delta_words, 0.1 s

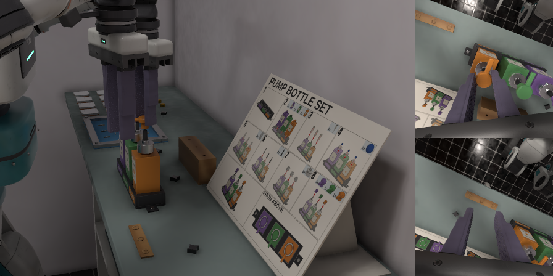R -144 280 839, 0 100 0, -58 0 82, 37. L -126 319 1030, 0 100 0, -73 0 68, 27. Base. Camera 509, 1 33 94, 100 -2 0

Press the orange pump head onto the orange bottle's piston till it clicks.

L down 6 close 11 B500500500
